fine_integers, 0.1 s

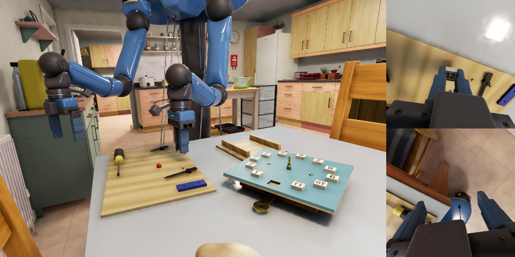R 590 -148 103, 0 0 -100, 0 -100 0, 94. L 457 203 51, 2 0 -100, 59 81 1, 20. Base. Camera 1005 506 267, -88 -42 -24, -42 91 -5
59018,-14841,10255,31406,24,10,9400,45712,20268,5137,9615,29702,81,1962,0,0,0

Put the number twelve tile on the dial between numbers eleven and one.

59030,-14815,10251,31405,25,9,9400,46056,20971,6804,11860,28717,196,0,-8,-1,2
